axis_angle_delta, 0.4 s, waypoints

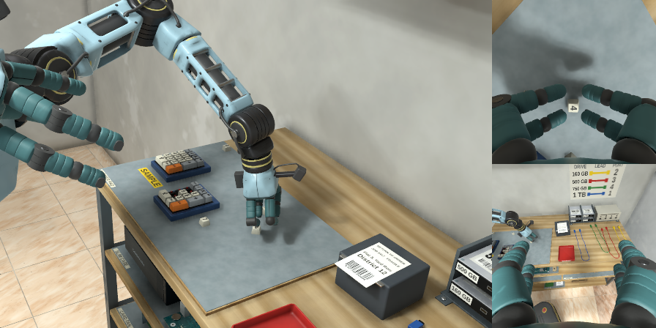R 430 -33 464, 48 74 -48, 84 -55 -1, 112, tips 19 -66 131, 19 66 131, -19 66 131, -19 -66 131. L 382 501 32, 19 8 -98, 35 -93 0, 16, tips 19 16 109, 19 -16 109, -19 -17 109, -19 17 109. Base. Camera 805 -400 705, -41 78 -48, 87 49 5

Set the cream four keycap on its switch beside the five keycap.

right position: 0.0 0.0 0.0
left position: -0.1 0.1 -1.9; gripper: 0.6; thumb: 0.0 -0.5 0.0; index: 0.0 0.5 0.0; middle: 0.0 0.5 0.0; ring: 0.0 -0.5 0.0
base: 0.0 0.0 0.0
